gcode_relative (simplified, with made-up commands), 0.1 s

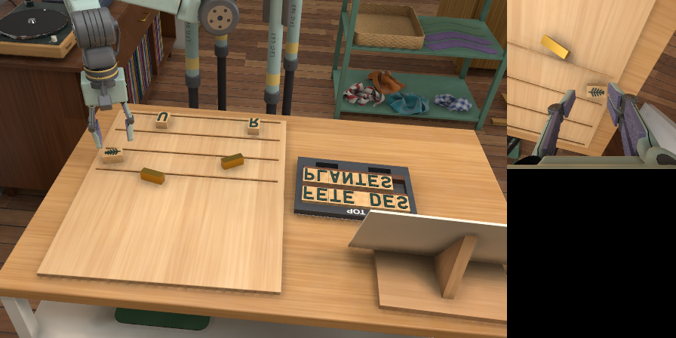R 715 -43 89, -1 1 -100, 55 -83 -1, 54. Base. Camera 1446 511 728, -73 -23 -64, -33 94 3

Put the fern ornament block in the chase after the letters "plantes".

G91 G1 X0.6 Y-2.6 Z-4.0 A0.0 B0.1 C-0.3 S54.2
